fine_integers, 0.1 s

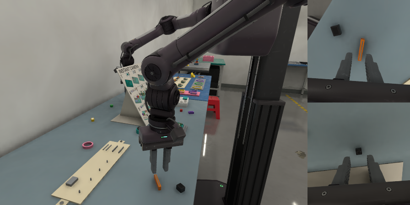R 548 -356 62, -1 0 -100, -31 -95 0, 30. L 340 382 56, 0 0 -100, 95 33 0, 24. Base. Camera 350 836 391, 2 -95 -31, -100 -3 3
54801,-35644,6191,-31029,4874,110,3022,34007,38184,5622,18221,25561,7,2405,0,0,0

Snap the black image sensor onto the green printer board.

54787,-35625,5776,-31018,4900,81,3022,34000,38192,5622,18219,25558,3,2405,2,-1,-1
